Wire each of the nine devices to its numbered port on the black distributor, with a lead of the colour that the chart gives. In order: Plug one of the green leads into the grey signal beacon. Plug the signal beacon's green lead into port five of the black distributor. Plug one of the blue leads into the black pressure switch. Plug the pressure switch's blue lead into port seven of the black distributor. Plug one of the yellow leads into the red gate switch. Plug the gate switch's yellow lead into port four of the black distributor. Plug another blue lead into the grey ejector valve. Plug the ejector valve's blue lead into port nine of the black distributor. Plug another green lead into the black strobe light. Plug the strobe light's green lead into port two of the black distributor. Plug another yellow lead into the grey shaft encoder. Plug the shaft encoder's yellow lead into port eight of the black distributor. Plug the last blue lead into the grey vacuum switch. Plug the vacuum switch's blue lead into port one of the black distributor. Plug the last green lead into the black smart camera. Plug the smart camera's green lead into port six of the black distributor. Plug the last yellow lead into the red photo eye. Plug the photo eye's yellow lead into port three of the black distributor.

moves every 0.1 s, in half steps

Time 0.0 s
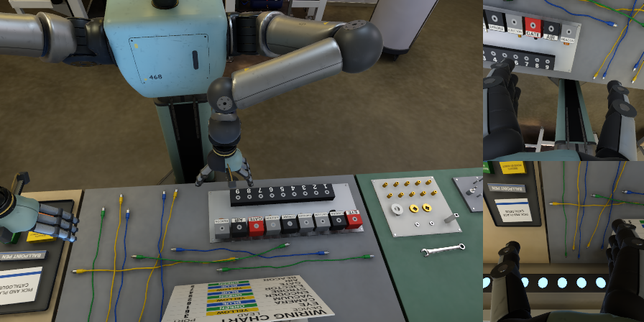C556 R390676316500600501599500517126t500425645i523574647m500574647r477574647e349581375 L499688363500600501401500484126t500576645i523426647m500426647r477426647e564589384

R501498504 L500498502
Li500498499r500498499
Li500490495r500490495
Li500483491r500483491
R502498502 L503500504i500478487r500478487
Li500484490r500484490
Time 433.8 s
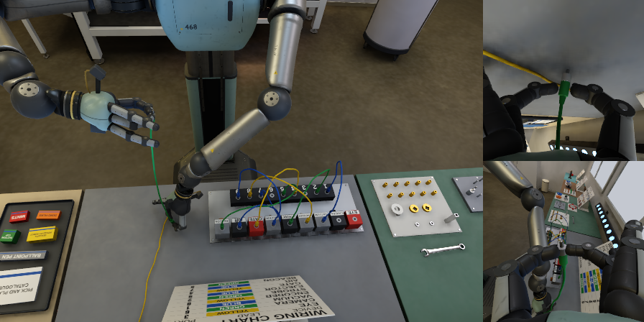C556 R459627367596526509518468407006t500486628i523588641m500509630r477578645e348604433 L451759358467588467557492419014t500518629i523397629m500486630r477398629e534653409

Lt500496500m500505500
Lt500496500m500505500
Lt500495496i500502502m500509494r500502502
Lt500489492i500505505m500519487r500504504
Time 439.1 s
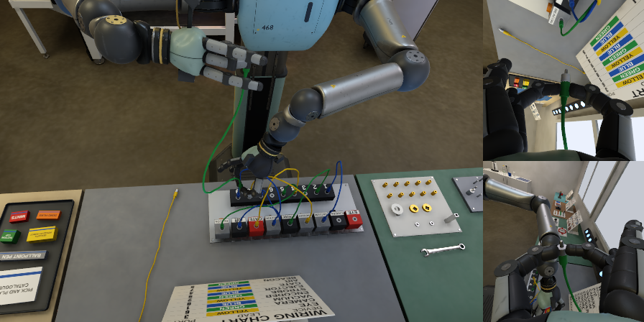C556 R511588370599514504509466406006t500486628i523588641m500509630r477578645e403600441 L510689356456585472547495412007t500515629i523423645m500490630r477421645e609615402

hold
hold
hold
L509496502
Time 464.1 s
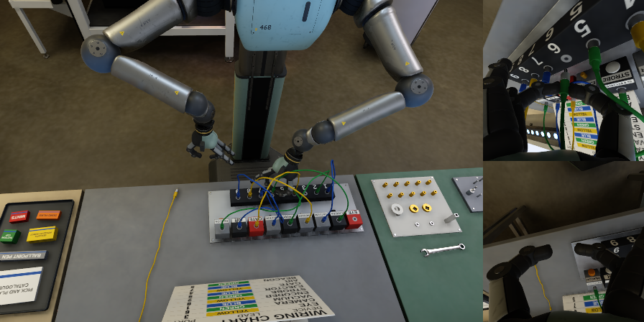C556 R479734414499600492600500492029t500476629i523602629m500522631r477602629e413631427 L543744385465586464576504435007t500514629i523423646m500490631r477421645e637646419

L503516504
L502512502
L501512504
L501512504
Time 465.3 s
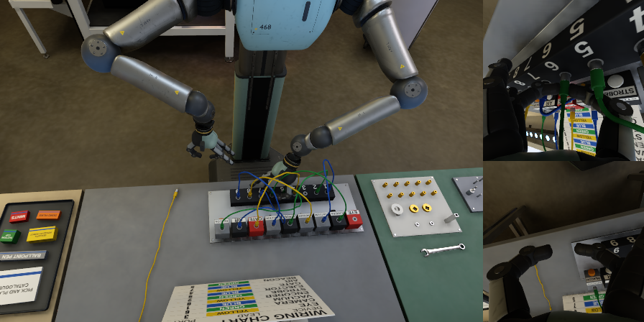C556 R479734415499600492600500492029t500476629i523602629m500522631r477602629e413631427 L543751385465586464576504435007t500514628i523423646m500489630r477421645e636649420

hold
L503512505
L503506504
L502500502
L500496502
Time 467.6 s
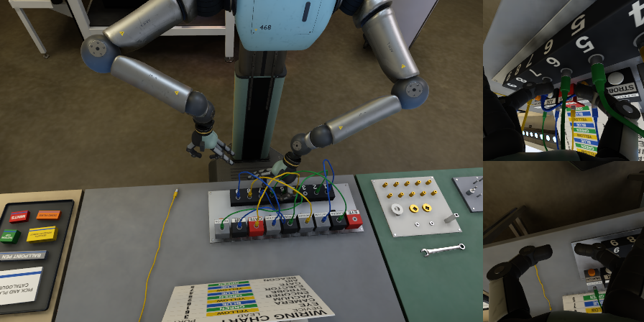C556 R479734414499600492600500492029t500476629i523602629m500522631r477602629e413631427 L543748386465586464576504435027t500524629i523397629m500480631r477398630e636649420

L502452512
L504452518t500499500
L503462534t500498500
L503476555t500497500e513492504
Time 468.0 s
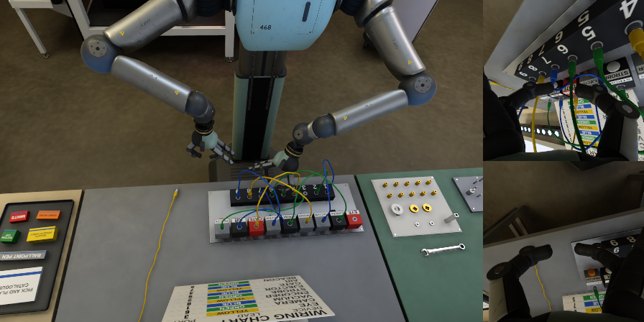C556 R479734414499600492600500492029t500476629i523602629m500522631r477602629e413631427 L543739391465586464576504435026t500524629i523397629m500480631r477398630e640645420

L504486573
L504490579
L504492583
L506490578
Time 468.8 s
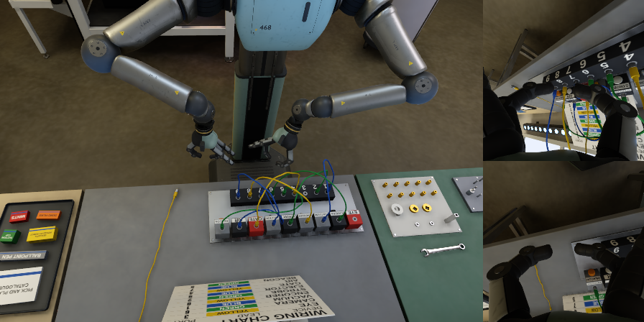C556 R479734414499600492600500492029t500476629i523602629m500522631r477602629e413631427 L544736413465586464576504435024t500522629i523397629m500480631r477398630e644648424

hold
hold
hold
L502500502
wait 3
B500497500
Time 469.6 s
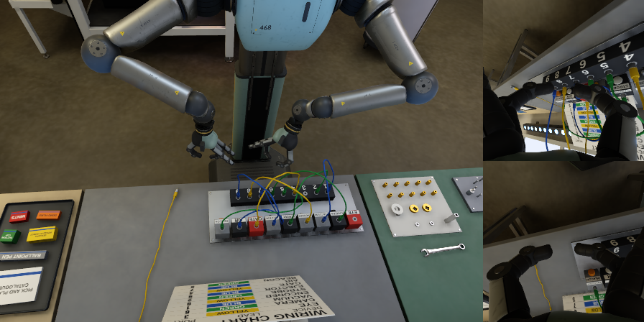C556 R479734414499600492600500492029t500476629i523602629m500522631r477602629e413631427 L544736413465586464576504435024t500522629i523397629m500480631r477398630e644648424

B500488500
L498500502 B500476500
R494500501 B500463500
B500452500
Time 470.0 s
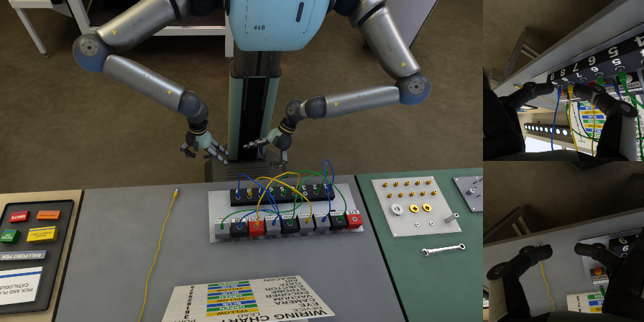C556 R471734414498600492600501492029t500476629i523602629m500522631r477602629e404631426 L536737413464586464576505435024t500522629i523397629m500480631r477398630e635648423

B500445499
B500442499
B500442500
B500444500
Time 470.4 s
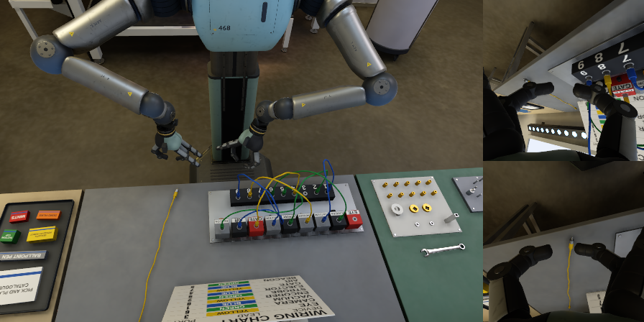C556 R445734411499600492600500491029t500476629i523602629m500522631r477602629e379631424 L509737410465586464576504435024t500522629i523397629m500480631r477398630e610648421

B499450499
B499457499
B500466500
B500480500
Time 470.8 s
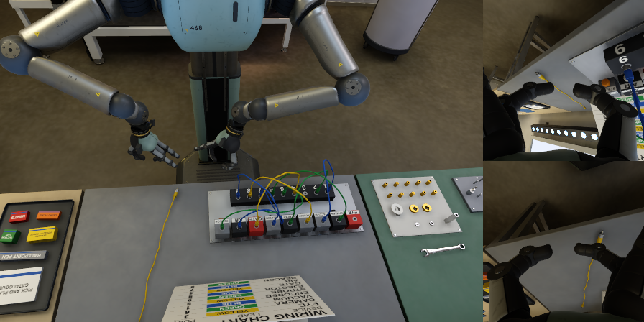C556 R425734410499600492600500491029t500476629i523602629m500522631r477602629e360631423 L490737409465587464576504435024t500522629i523397629m500480631r477398630e591648419

hold
hold
hold
hold
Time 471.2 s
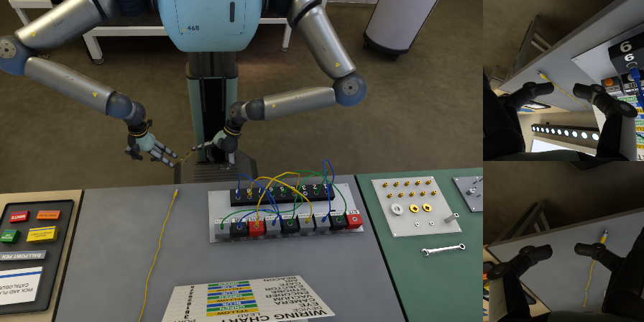C556 R425734410499600492600501491029t500476629i523602629m500522631r477602629e359631422 L490737408464586464576505435024t500522629i523397629m500480631r477398630e590647419

hold
hold
hold
hold
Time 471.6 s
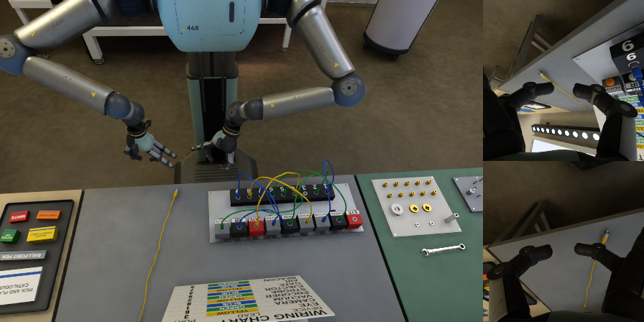C556 R424734410499600492600500491029t500476629i523602629m500522631r477602629e358631423 L489737408465586464576504435024t500522629i523397629m500480631r477398630e589648419

hold
R536502476502502500500
R567506450504506497500
R580506439504508497500
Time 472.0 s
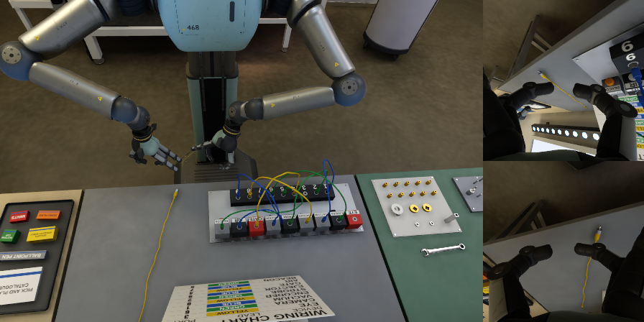C556 R431735404500600493599500489029t500476629i523602629m500522631r477602629e365633416 L489737409465586464576504435024t500522629i523397629m500480631r477398630e589648419

R580508439503508495500
R574510444505506495500
R567516450503506495500
R550532463504506497500e549520472
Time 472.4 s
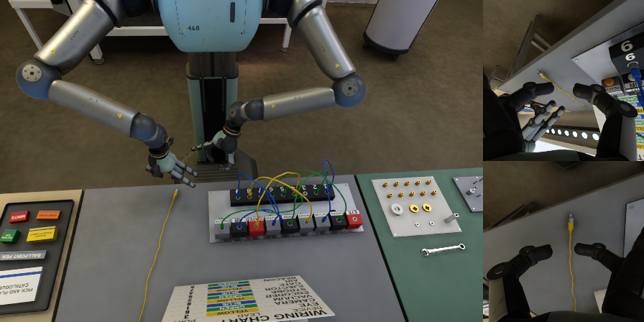C556 R447738392502600496599497484029t500476629i523602629m500522631r477602629e379637405 L489737408465586464576504435024t500522629i523397629m500480631r477398630e589648419

R530546478504506497500e538522484
R514560491503506495500e524528497
R504564499501506496500
R498542502
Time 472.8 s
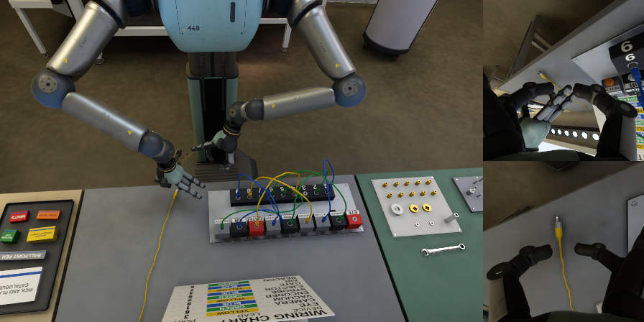C556 R451751389504600499598496479029t500476629i523602629m500522631r477602629e385643404 L489737408464586464576505435024t500522629i523397629m500480631r477398630e589648419

hold
hold
R500498502
hold
hold
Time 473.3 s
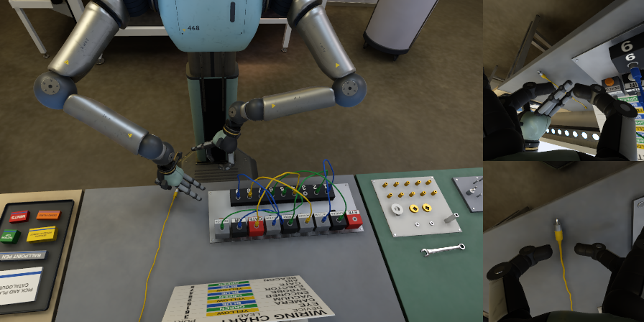C556 R451752388505600499598495479029t500476629i523602629m500522631r477602629e385644404 L489737408464586464576505435024t500522629i523397629m500480631r477398630e589648419

R498498502
R496498503
hold
hold
hold
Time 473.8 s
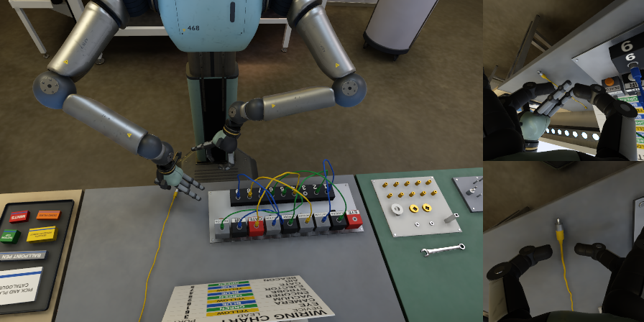C556 R451752389505600499598495479029t500476629i523602629m500522631r477602629e384644404 L489737408464586464576504435024t500522629i523397629m500480631r477398630e589648419

R503522514
R503542524
R503542524
R503534514
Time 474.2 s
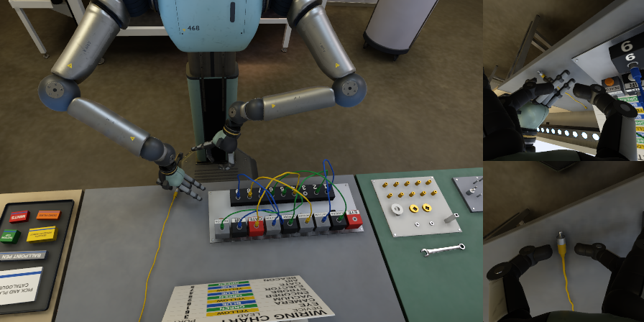C556 R451759392505600499598495479029t500476629i523602629m500522631r477602629e386648406 L489737408464586464576504435024t500522629i523397629m500480631r477398630e589648419

R502526508
R501520504
R500512502
hold
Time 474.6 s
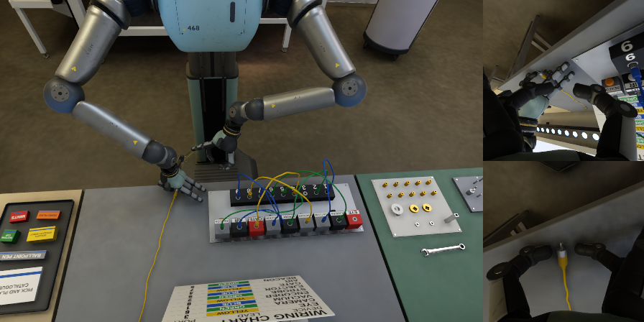C556 R451764393505600499598495479028t500476628i523602629m500522631r477602629e387651407 L489737408464586464576504435024t500522629i523397629m500480631r477398630e589648419

Rt500502501m500498500
Rt500505501m500495500
hold
Rm500495500
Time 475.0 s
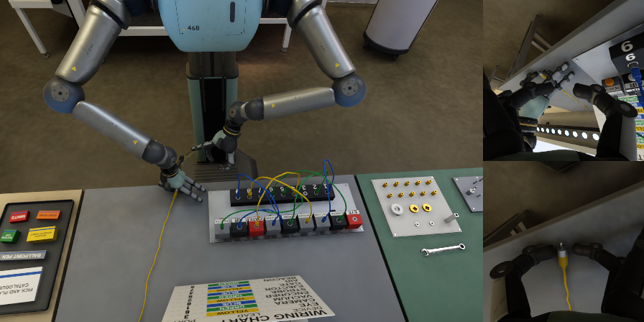C556 R451764393505600499598495479020t500480628i523602629m500518631r477602629e387651407 L489737408464586464576504435024t500522629i523397629m500480631r477398630e589648419

Rt500503501m500495500
Rm500495500
Rt500502501m500495500
Rt500503501m500495500
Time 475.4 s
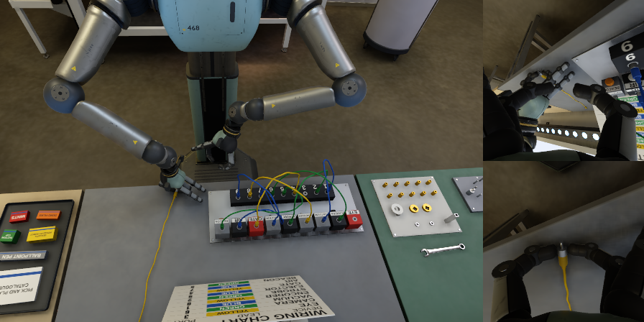C556 R451764393505600499598495479013t500482628i523602629m500513631r477602629e387651407 L489737408464586464576504435024t500522629i523397629m500480631r477398630e589648419

Rt500503501m500495500
Rt500504501m500498500
Rt500504497i500499501m500490494r500499501
Rt500510493i500496503m500481486r500496503
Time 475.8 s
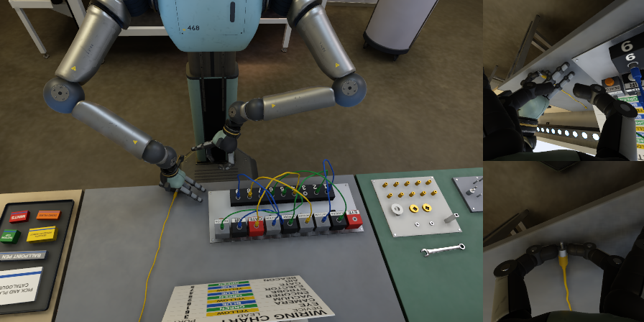C556 R451764393505600499598495479009t500484628i523602630m500511631r477602630e387651407 L489737408464586464576504435024t500522629i523397629m500480631r477398630e589648419

R500500502t500515489i500493506m500474479r500493506
R500492502i500493506m500476481
R500482502t500516491i500494505m500475482r500494505
R500474502i500494505r500494505
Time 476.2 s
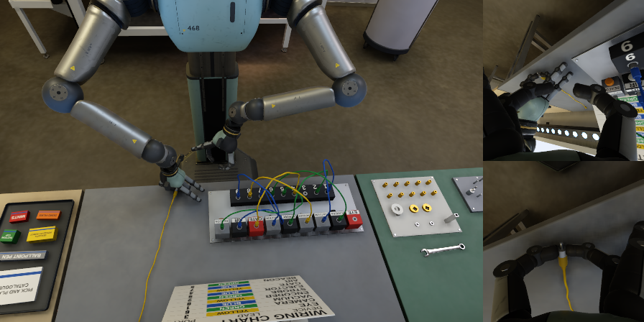C556 R451762393505600498598495479006t500485627i523595636m500509629r477595636e386650407 L489737408464586464576504435024t500522629i523397629m500480631r477398630e589648419

R500468502i500494504r500494505
R500462502i500495503
R500460502
R500474502i500495503r500498501
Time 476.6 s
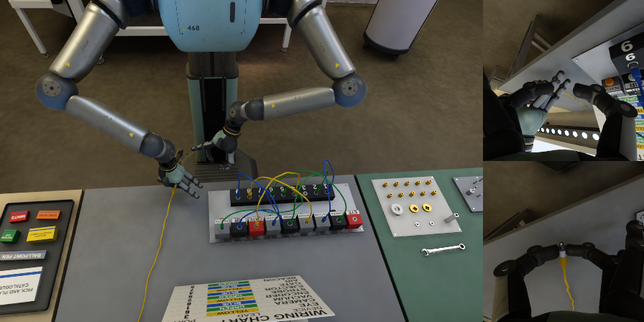C556 R451754393505600498598495479006t500486628i523589640m500509630r477588640e384647406 L489737408464586464576504435024t500522629i523397629m500480631r477398630e589648419

Ri500494503
hold
R500498500i500496502
R500490502502500498500i500495502
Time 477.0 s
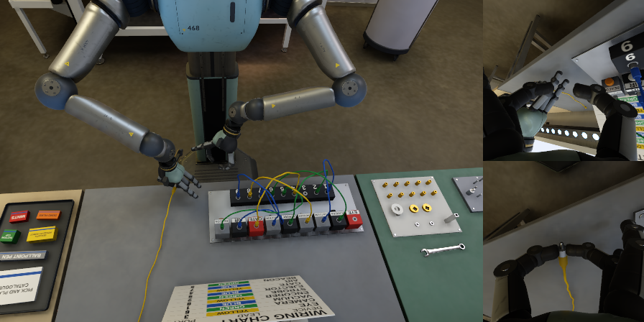C556 R451754393505600499598495479006t500486628i523583643m500509630r477584643e384646406 L489737408464586464576505435024t500522629i523397629m500480631r477398630e589648419

R499454504505506487500e469470506
R498416509509512476500
R496396509512514469500i500497501
R496394511514514467500
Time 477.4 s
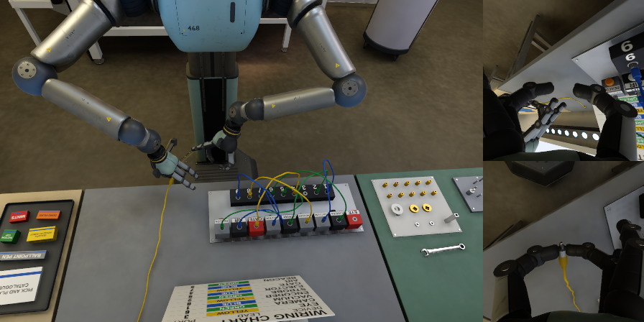C556 R451736394523597505593479470006t500486628i523578645m500509630r477584643e372638411 L489737408464586464576505435024t500522629i523397629m500480631r477398630e589648419

R498394511514514469500
R500396510514514469500
R500396508514514469500
R500398510514514469500e450456553
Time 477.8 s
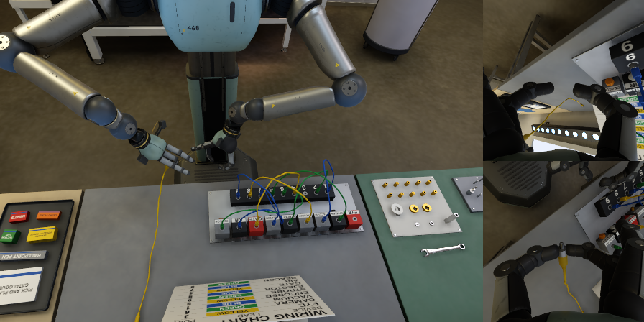C556 R451713396546588510582462457006t500486628i523577645m500509630r477584643e358629422 L489737408464586464576505435024t500522629i523397629m500480631r477398630e589648419

R500398510514514469500
R500394510514514467500 L496494503t500502500m500498500
R498398513512512467500 L473474506500506500500t500504500m500496500
R498396513512514467500 L449456502498512498500
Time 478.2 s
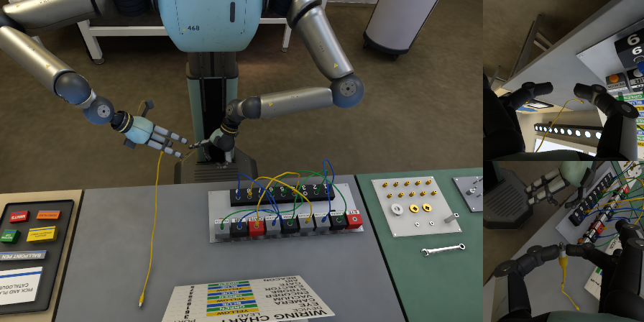C556 R452691398567574512566449445006t500486628i523577645m500509630r477584643e348621436 L485733409463586465574504433028t500524629i523397629m500478631r477398630e587648418

R500398510514514469500 L443460483498514498500
R500398510514514469500 L451474461498514498500
R502400510514514467500 L459486441500514498500e459476469
R502404512512512469500 L466492431500512498500e462476473
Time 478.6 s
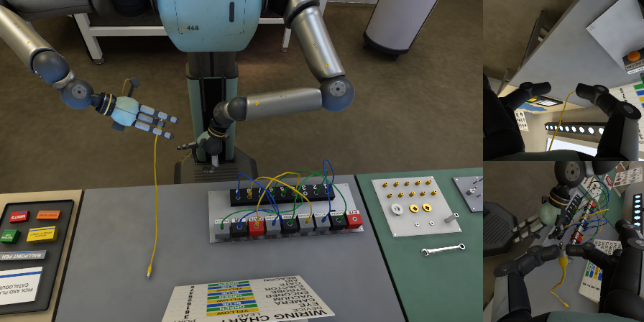C556 R452669400583555510547442434006t500486628i523577645m500509630r477584643e343615449 L474728399461587468567502425032t500526629i523397629m500476631r477398630e577644411

R503412514511512471500 L467494425498512498500e465478477
R501422514511512473500 L467494425498512498500
R501434514509510476500 L465492428498512498500
R500442512508510478500 L468494433498512500500
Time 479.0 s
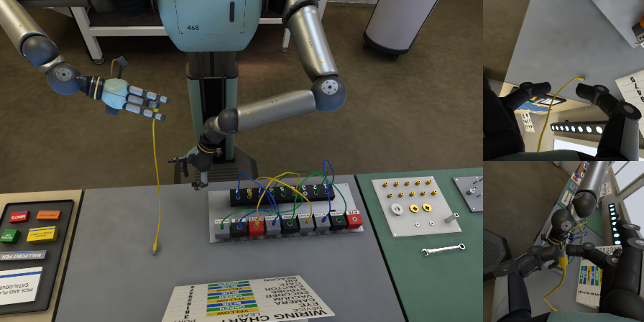C556 R452652403592539506530440426006t500486628i523577645m500509630r477584643e340610462 L467728382460587471559500420032t500526629i523397629m500476631r477398630e569640406

R502464508505506485500 L481496457498508500500
R503486504
hold
hold
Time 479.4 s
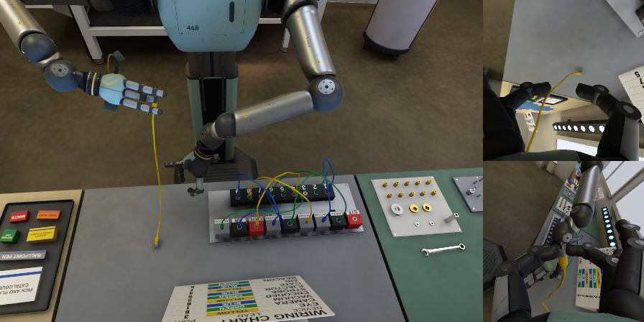C556 R452649403594534505526440425006t500486628i523577645m500509630r477584643e340609465 L465727379459586471557500418032t500526629i523397629m500476631r477398630e567639405

R503500504
R501500504 L500498502
R501500504
R503500505 L500498502
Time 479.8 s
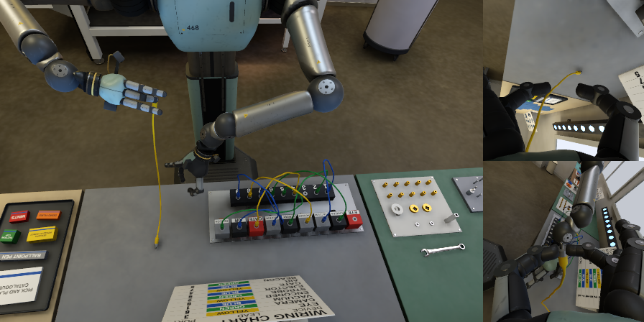C556 R452649403594534505526440425006t500486628i523577645m500509630r477584643e340609465 L465727379459586471558500418032t500526629i523397629m500476631r477398630e567639405

L500498502
hold
hold
hold
hold
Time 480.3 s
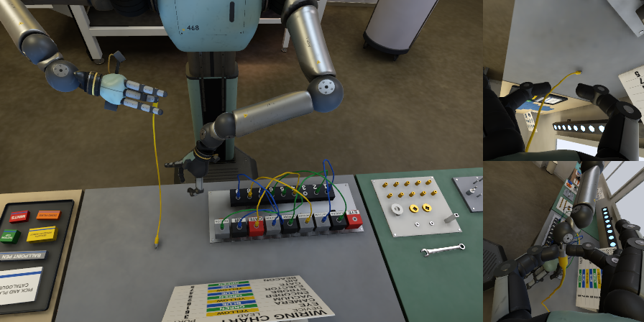C556 R452649403594534505526440425006t500486628i523577645m500509630r477584643e340609465 L465727379459586471558500418032t500526629i523397629m500476631r477398630e566639405

R497486464506502499500
R493472424512504498500
R491468406516504497500
R493468405516504497500
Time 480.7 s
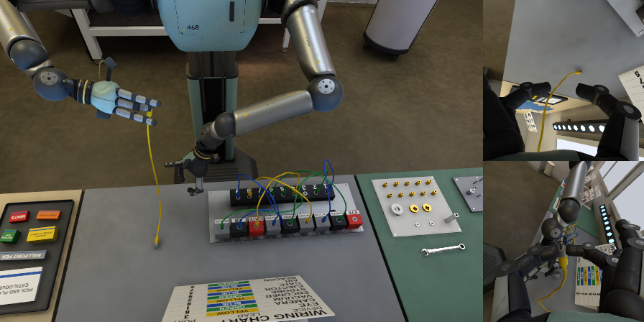C556 R450645390594532506524445420006t500486628i523577645m500509630r477584643e341612455 L465727379459586471558500418032t500526629i523397629m500476631r477398630e566639405

R492468410514504497500
R492466412514504497500e522508426
R492466412514506497500e524502428
R492466412514506497500
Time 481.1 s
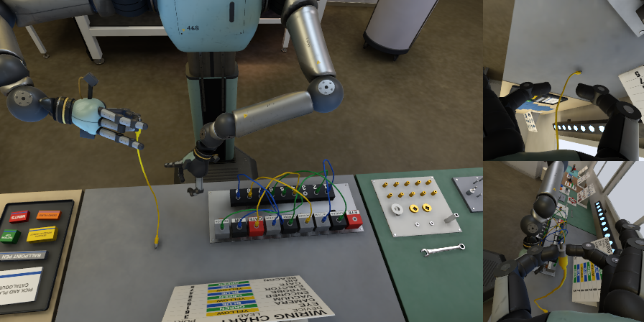C556 R448638370595529506520454413006t500486628i523577645m500509630r477584643e346614440 L465727379459586471558500418032t500526629i523397629m500476631r477398630e566639405

R492468410514506497500
R492470410514504497500
R493468414514504499500
R494466422512504500500
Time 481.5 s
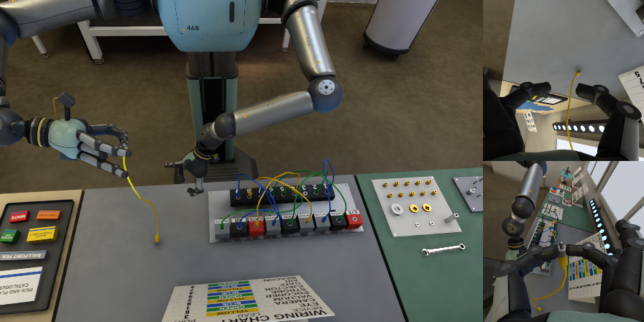C556 R446632349596527507517464408006t500486628i523577645m500509630r477584643e354613425 L465727379459586471558500418032t500526629i523397629m500476631r477398630e566639405

R498462447508504498500
R502462479
R502458498
R501458506
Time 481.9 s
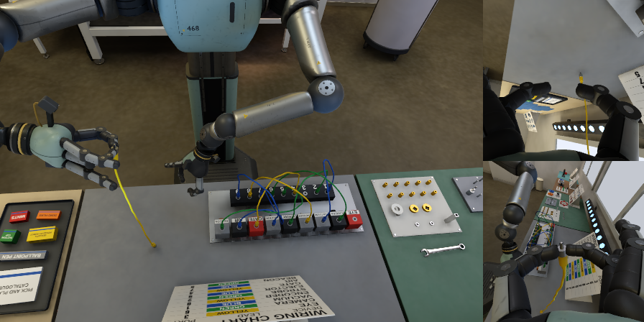C556 R445624342596526506515467407006t500486628i523577645m500509630r477584643e359610418 L465727379459586471558500418032t500526629i523397629m500476631r477398630e566639405

R507474515
R513492526e489500515
R515498532
R511496533500498500500
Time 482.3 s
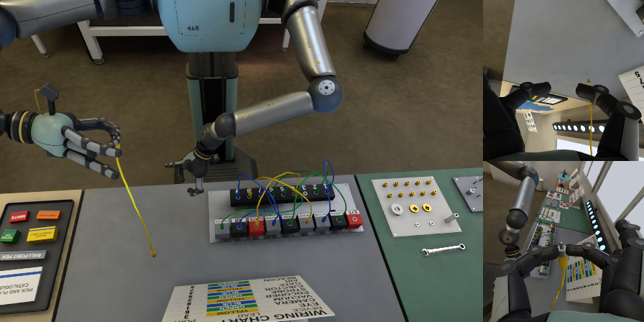C556 R447621346596526506515467407006t500486628i523577645m500509630r477584643e356609421 L465727379459586471558500418032t500526629i523397629m500476631r477398630e566639405

R513498532
R515498532
R514500530
R512498530500498500500
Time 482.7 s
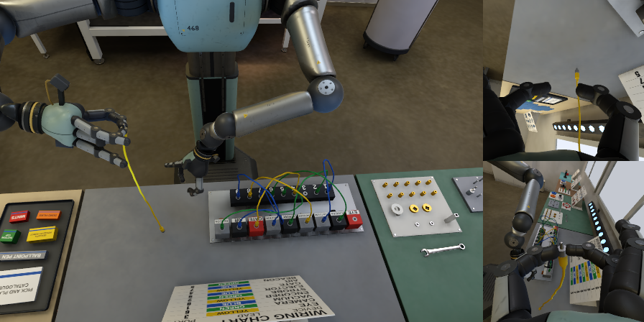C556 R449621352596526507515467407006t500486628i523577645m500509630r477584643e354611425 L465727379459586471558500418032t500526629i523397629m500476631r477398630e567639405

R513498532
R513496532
R513498532
R513498532500498500500
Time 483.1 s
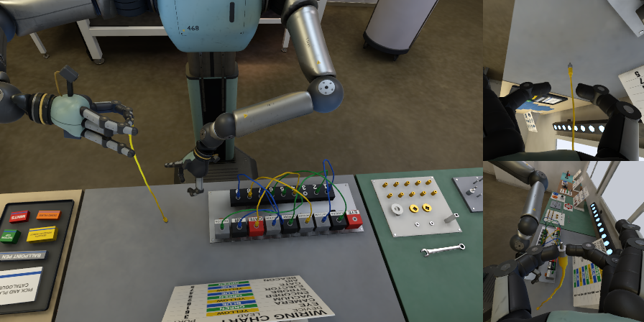C556 R451621358596526508516467407006t500486628i523577645m500509630r477584643e352612429 L465727379459586471558500418032t500526629i523397629m500476631r477398630e567639405

R513498532
R514500528
R510512518
R504524507 L500502500
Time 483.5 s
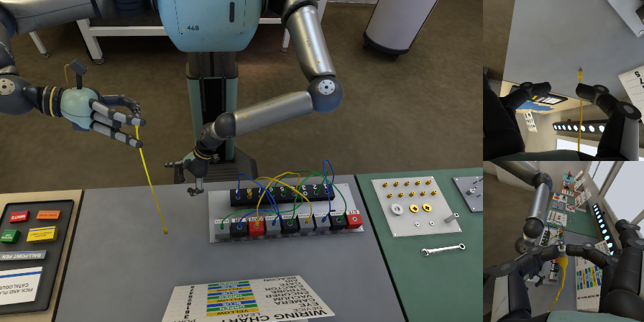C556 R453622363596526508517467407006t500486628i523577645m500509630r477584643e350613431 L465727379459586471558500418032t500526629i523397629m500476631r477398630e567639405

R500530502 L491518487500496500500
R503528504 L480536473500492502500
R513516512 L473546469498490502500
R522504518 L475546466498490500500
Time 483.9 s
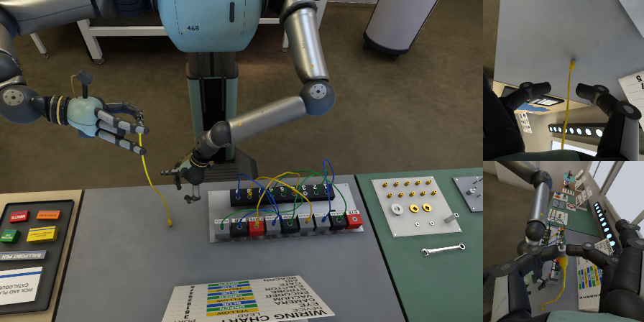C556 R454628364596526509517468407006t500486628i523577645m500509630r477584643e350615432 L461734373460586469561500421032t500526629i523397629m500476631r477398630e561644405

R527496523 L477544468498490500500e453522501
R527494523 L477544468498492502500
R517496515 L478544472498492502500
L478544474498490502500
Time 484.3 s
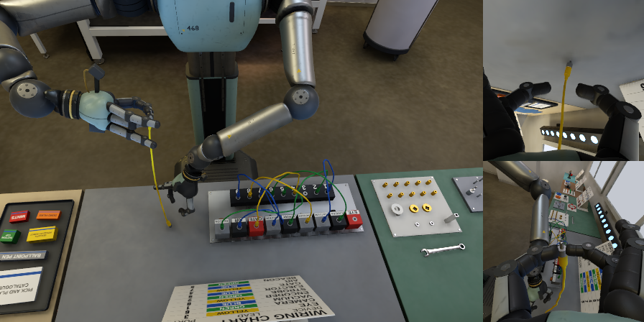C556 R459627368596526509517468407006t500486628i523577645m500509630r477584643e350616433 L455745366461586466567500425032t500526629i523397629m500476631r477398630e551649406

L481540477498490502500
L482536483498492500500
R503498504 L491520494498496500500
hold
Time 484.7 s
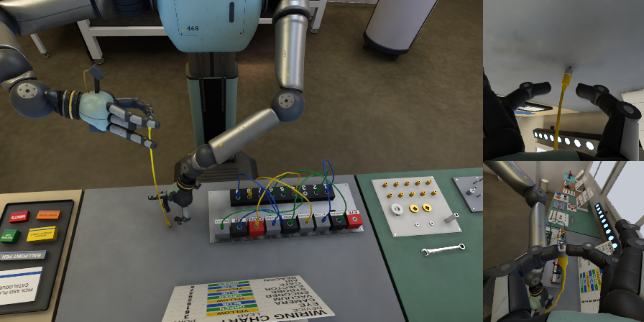C556 R458627367596526509517468407006t500486628i523577645m500509630r477584643e350616432 L451752362463585463571500429032t500526629i523397629m500476631r477398630e544654408

hold
hold
hold
hold
